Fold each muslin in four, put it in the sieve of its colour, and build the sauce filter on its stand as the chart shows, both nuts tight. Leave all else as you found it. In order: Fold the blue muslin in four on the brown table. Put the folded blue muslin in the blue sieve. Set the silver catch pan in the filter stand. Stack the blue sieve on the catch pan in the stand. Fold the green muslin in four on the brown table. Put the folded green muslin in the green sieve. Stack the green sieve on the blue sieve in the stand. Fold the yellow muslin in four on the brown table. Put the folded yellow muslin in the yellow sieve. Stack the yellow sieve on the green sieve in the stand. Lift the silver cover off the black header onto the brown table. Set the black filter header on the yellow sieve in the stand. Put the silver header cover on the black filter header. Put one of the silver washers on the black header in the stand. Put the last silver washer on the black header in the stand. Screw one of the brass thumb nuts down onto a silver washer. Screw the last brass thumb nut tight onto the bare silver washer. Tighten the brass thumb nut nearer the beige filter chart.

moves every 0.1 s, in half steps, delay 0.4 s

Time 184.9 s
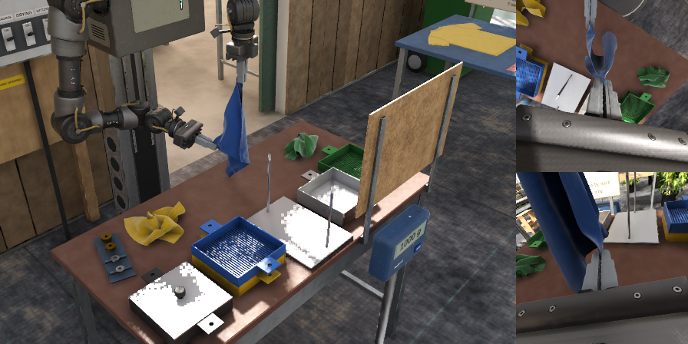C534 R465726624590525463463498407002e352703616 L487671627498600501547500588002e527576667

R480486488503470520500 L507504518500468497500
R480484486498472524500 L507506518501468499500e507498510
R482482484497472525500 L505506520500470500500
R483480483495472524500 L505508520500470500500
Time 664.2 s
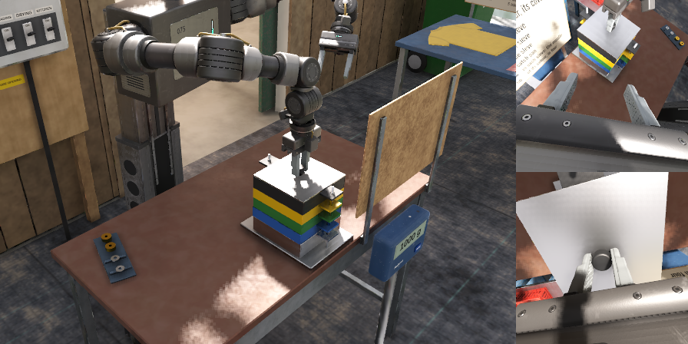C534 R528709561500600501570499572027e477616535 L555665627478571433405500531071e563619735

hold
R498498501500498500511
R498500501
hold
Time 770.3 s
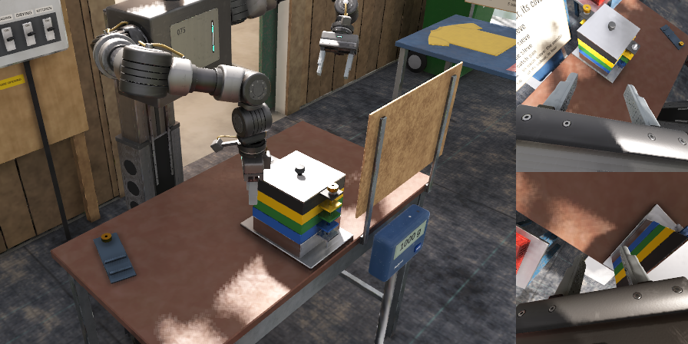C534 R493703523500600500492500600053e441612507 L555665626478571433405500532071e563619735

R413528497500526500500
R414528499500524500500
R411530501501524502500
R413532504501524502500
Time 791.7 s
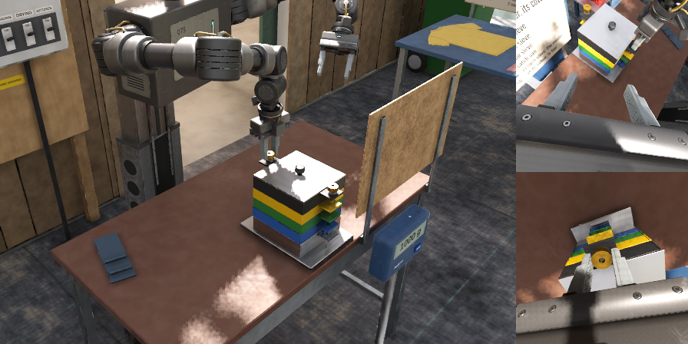C534 R508709581500600501578499563029e476615534 L555665626478571433405500532071e563619735

R497498499500536500500
R497498499501536502500
R497498499501534502500
R497498499500534500500
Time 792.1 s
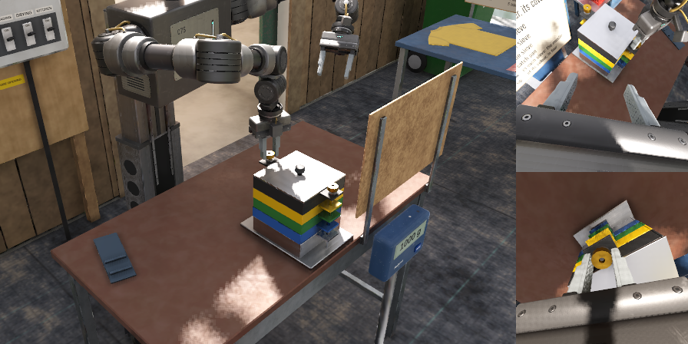C534 R508709581500600501590499543029e476616534 L555665626478571433405500532071e563619735

R497498499500534500500
R497498499500534500500
R497500499500534500500
R497500499501534502500
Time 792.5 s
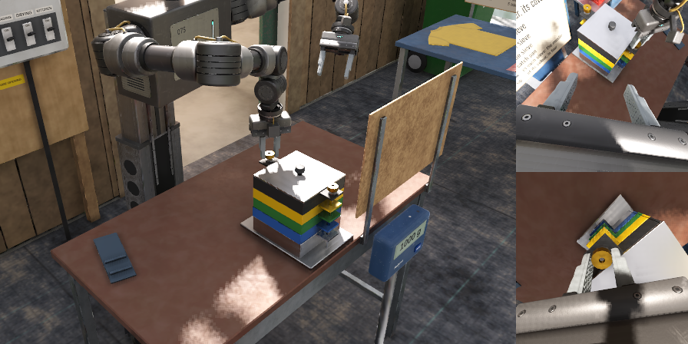C534 R508709581500600501598500521029e476618533 L555665626478571433405500532071e563619735

R497498499501534502500
R497498499500534500500
R497498499500532500500
R497498499501520502500
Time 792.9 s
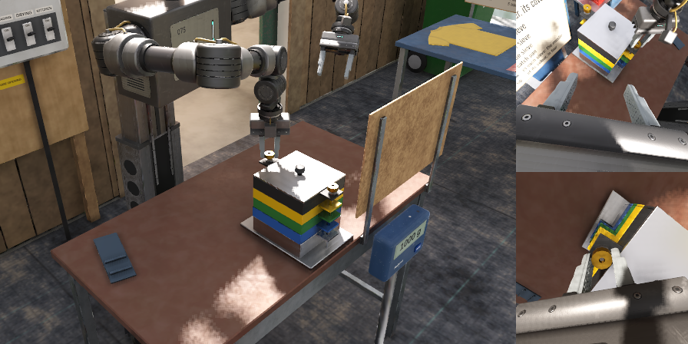C534 R507709581501600501600499498029e476619533 L555665626478571433405500532071e563619735

hold
hold
R497498499498506501500
R497498499498532501500
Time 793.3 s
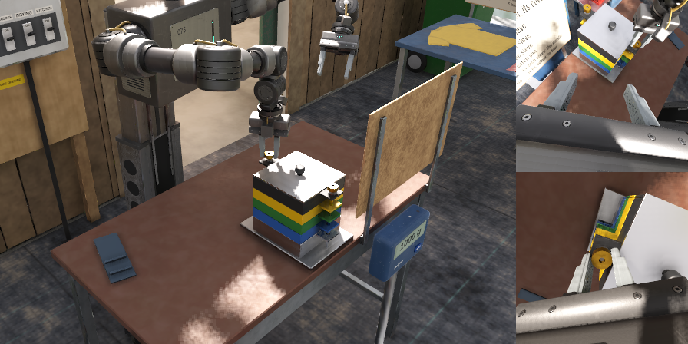C534 R507709581501600501597500476029e476620532 L555665626478571433405500532071e563619735

R497498499501560502500
R497500499501578502500
R497498499501580502500
R497498499501580502500
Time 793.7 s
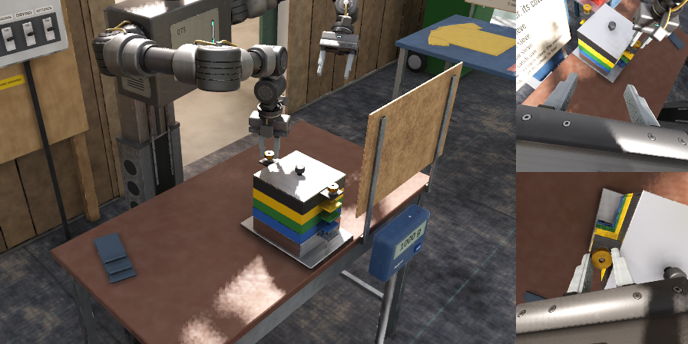C534 R507709581500600501596500472029e476620532 L555665626478571433405500532071e563619735

R497498499501578502500
R497500499501578502500
R497498499501580502500
R497498499501574502500
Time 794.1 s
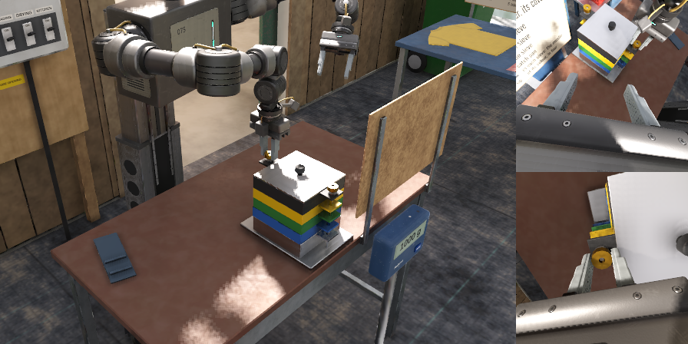C534 R507709581501600501570500428029e476622532 L555665626478571433405500532071e563619735

R497498499501546502500
hold
hold
R497500499500500500516
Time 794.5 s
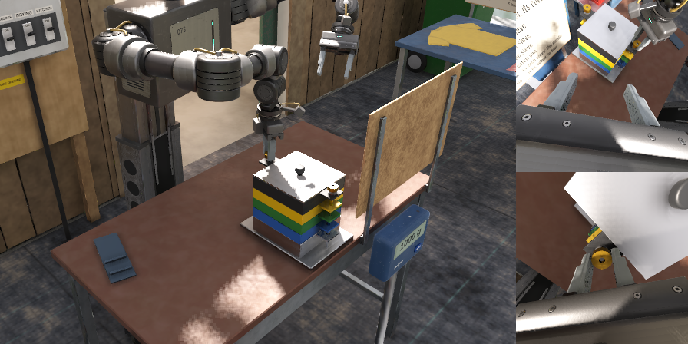C534 R507709581501600500523500403029e476625531 L555665626478571433405500532071e563619735

hold
hold
hold
hold
hold
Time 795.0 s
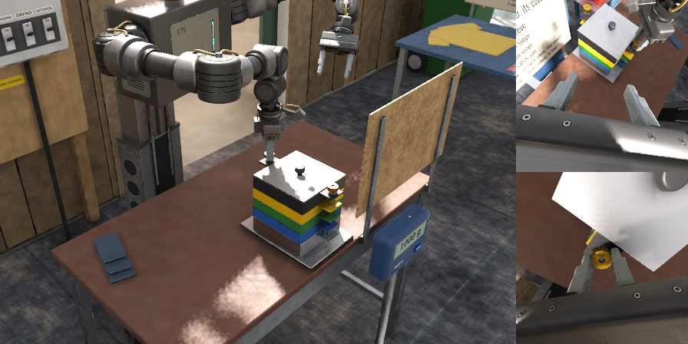C534 R507709581501600500509500400029e476626531 L555665626478571433405500532071e563619735

hold
hold
R500498500500488500500
R501498502500446500500
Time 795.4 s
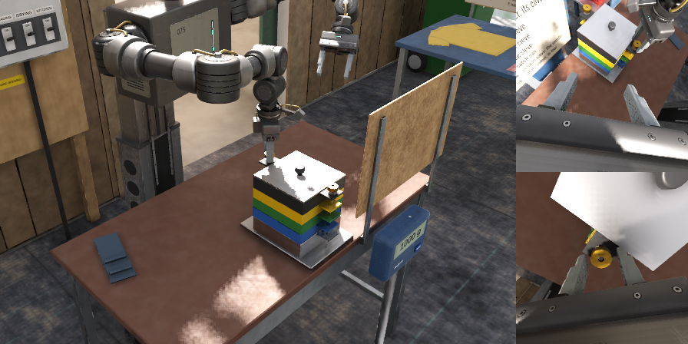C534 R507709581501600500509500400045e476626531 L555665626478571433405500532071e563619735

R503500501500400500500
R501500502499374498500
R500500500501370497500
R500500500502366499500
